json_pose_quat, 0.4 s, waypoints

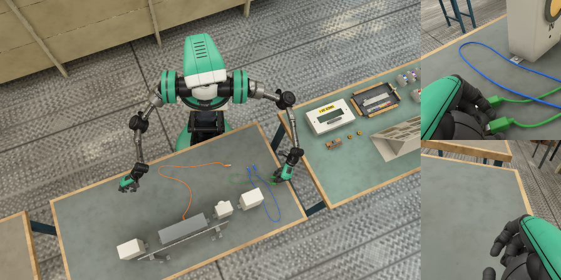R 612 -443 91, 41 2 -91, 5 -100 0, 7, tips 17 31 106, 18 63 108, 7 43 74, -10 40 66, -21 39 60. L 502 429 17, 1 -46 -89, -100 4 -4, 11, tips 15 -29 125, 16 -65 125, 6 -44 75, -10 -40 66, -22 -39 60. Base. Camera 1018 48 1948, -37 -1 -93, 0 100 -1
{"right": {"position": [0.612, -0.443, 0.091], "rotation": [0.004, -0.978, -0.024, -0.208], "gripper": 0.007, "thumb": [0.017, 0.031, 0.106], "index": [0.018, 0.063, 0.108], "middle": [0.007, 0.043, 0.074], "ring": [-0.010, 0.040, 0.066], "little": [-0.021, 0.039, 0.060]}, "left": {"position": [0.502, 0.429, 0.017], "rotation": [0.159, 0.672, -0.702, 0.177], "gripper": 0.011, "thumb": [0.015, -0.029, 0.125], "index": [0.016, -0.065, 0.125], "middle": [0.006, -0.044, 0.075], "ring": [-0.010, -0.040, 0.066], "little": [-0.022, -0.039, 0.060]}, "base": [0.000, 0.000, 0.000]}

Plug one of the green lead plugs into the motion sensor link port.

{"right": {"thumb": [0.017, 0.030, 0.106], "middle": [0.006, 0.044, 0.074], "little": [-0.021, 0.039, 0.059]}, "left": {"position": [0.502, 0.430, 0.013], "rotation": [0.159, 0.672, -0.701, 0.176], "gripper": 0.006, "thumb": [0.015, -0.034, 0.124], "index": [0.016, -0.062, 0.125], "ring": [-0.009, -0.040, 0.066], "little": [-0.021, -0.039, 0.060]}}
